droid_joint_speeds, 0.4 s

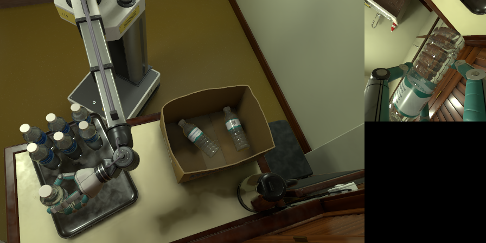R joints -47 200 200 -77 -78 -5, 828 499 246, 85 -49 -22, 49 87 -4, 77, tips 0 -37 146, 47 33 147, -40 20 146. Torso joints 720. Camera 764 809 1090, -40 -11 -91, -47 88 9

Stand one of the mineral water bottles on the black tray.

[0.00, 0.000, 0.000, 0.00, 0.00, 0.00, 0.56, 0.000, 0.000, 0.000, 0.000, 0.000, 0.000, 0.000, 0.000, 0.000, -0.100]
